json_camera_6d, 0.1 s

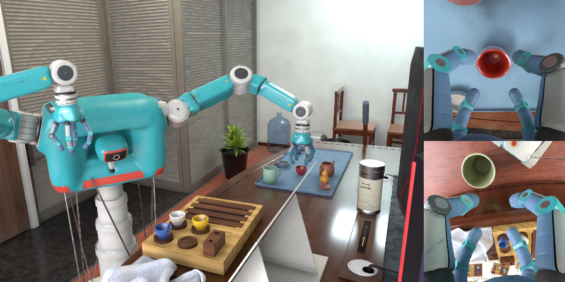R -404 15 1071, 3 96 27, 98 -9 19, 51, tips 0 -32 123, 32 0 123, 0 32 123, -32 0 123. L 374 81 1537, 3 96 27, 29 25 -92, 58, tips 0 36 123, 36 0 123, 0 -36 123, -36 0 123. Base. Camera 564, -3 -96 -26
{"right": {"position": [-0.404, 0.015, 1.071], "rotation": [-0.206, -0.260, 0.943, 0.978, -0.087, 0.190], "gripper": 0.051, "thumb": [0.000, -0.032, 0.123], "index": [0.032, 0.000, 0.123], "middle": [0.000, 0.032, 0.123], "ring": [-0.032, 0.000, 0.123]}, "left": {"position": [0.374, 0.081, 1.537], "rotation": [0.957, -0.105, 0.272, 0.290, 0.247, -0.925], "gripper": 0.058, "thumb": [0.000, 0.036, 0.123], "index": [0.036, 0.000, 0.123], "middle": [0.000, -0.036, 0.123], "ring": [-0.036, 0.000, 0.123]}, "base": [0.000, 0.000, 0.000]}

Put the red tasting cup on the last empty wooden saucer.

{"right": {"position": [-0.404, 0.015, 1.070], "rotation": [-0.206, -0.260, 0.943, 0.978, -0.086, 0.190], "gripper": 0.051, "thumb": [0.000, -0.032, 0.124], "index": [0.032, 0.000, 0.123], "middle": [0.000, 0.032, 0.123], "ring": [-0.032, 0.000, 0.123]}, "left": {"position": [0.374, 0.082, 1.539], "rotation": [0.957, -0.106, 0.271, 0.290, 0.249, -0.924], "gripper": 0.059, "thumb": [0.000, 0.036, 0.123], "index": [0.036, 0.000, 0.123], "middle": [0.000, -0.036, 0.123], "ring": [-0.036, 0.000, 0.123]}, "base": [0.000, 0.000, 0.000]}
